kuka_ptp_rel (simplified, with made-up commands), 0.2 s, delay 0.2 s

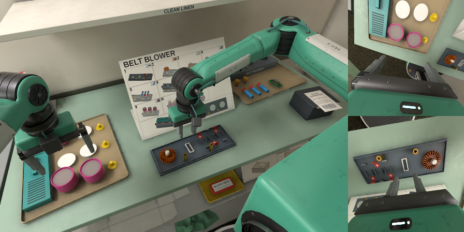R joints 94 15 -97 107 -88 83 -81, 477 33 72, 0 0 -100, 14 99 0, 40. L joints 111 72 -99 115 100 -97 43, 491 389 187, 0 0 -100, 0 -100 0, 110. Torso joints 559. Base. Camera 96 294 610, 62 -35 -70, -52 -85 -4

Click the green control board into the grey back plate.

R: PTP_REL {A1 1.05, A2 8.40, A3 -1.07, A4 3.24, A5 0.09, A6 -0.48, A7 -5.75}
L: PTP_REL {A1 0.12, A2 -0.01, A3 0.07, A4 -0.08, A5 0.11, A6 -0.15, A7 -0.05}
SET_torso({t1 -1.5})
